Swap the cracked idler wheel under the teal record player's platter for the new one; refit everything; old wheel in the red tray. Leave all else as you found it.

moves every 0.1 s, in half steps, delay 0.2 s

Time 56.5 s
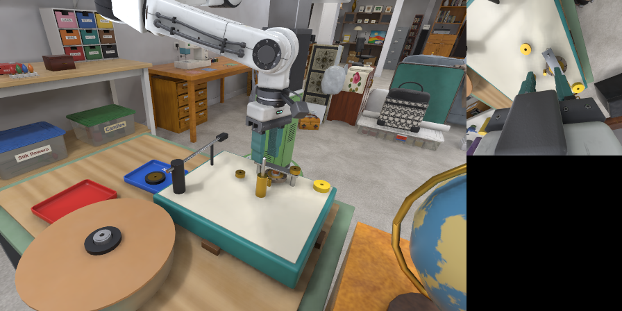C528 R522571376500600500590500544040e445492395

R531496492500610500500e523530495
R530496495500608500500
R530498495498608501500
R531500492498610501500
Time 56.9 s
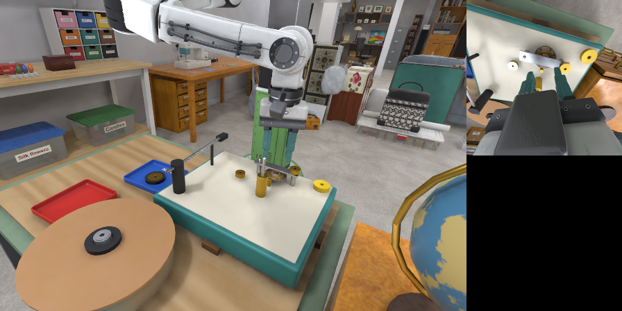C528 R530570374500600500591500458040e450497394

R531502492500610500500
R530504495499608498500
R528508495500600500500
R522516495500580500500
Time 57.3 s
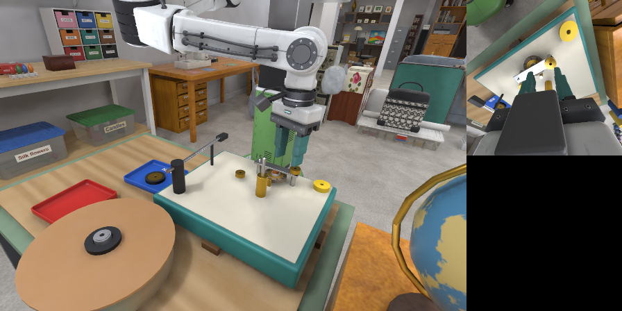C528 R535571373500600500543500410040e456503393

R515524495500558500500
R508528499500532500500
R504528501500510500460
R500518500
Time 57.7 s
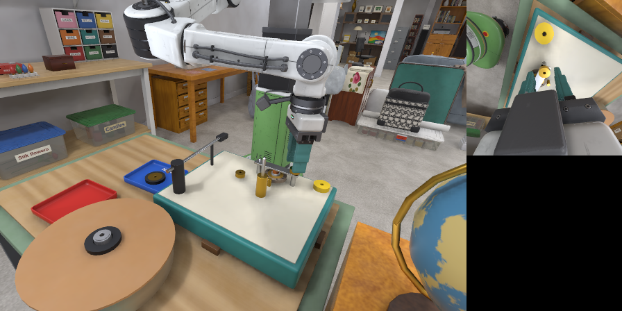C528 R539576372500600500499500400040e459508393

hold
hold
hold
hold
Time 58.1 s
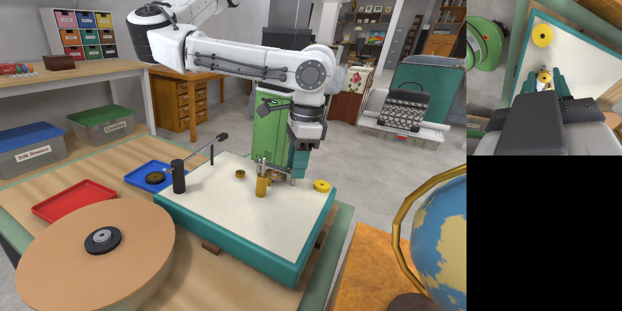C528 R539578372500600500500500400025e460509393

hold
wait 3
R500498500500456500500
R500498500500410500500
R500498500500388500500
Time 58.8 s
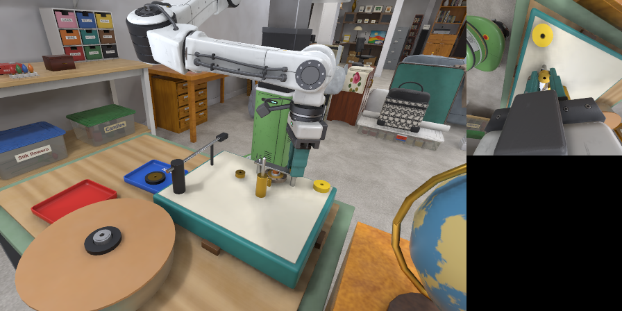C528 R539578372500600500511500401024e460509393

R500498500500386500500
R500498500500386500500
R500498500500388500500
R500498500500388500500
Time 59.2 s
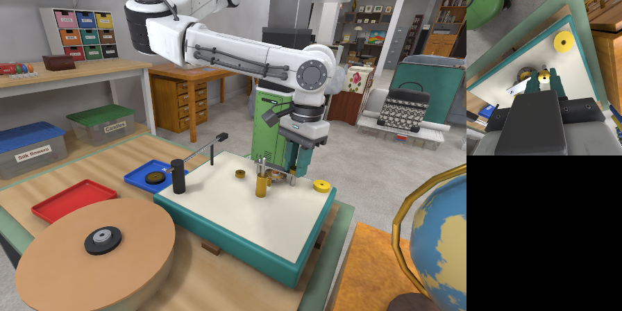C528 R539578372500600500580500440024e460503391

R500496500500386500500
R500496500500386500500
R500496500500386500500
R502496499500386500500
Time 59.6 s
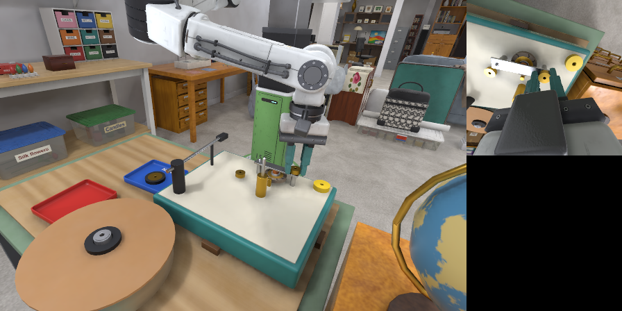C528 R539578372500600500600500507024e461498389

R502496499500388500500
R502496499500388500500
R502496499500386500500
R502494499500386500500
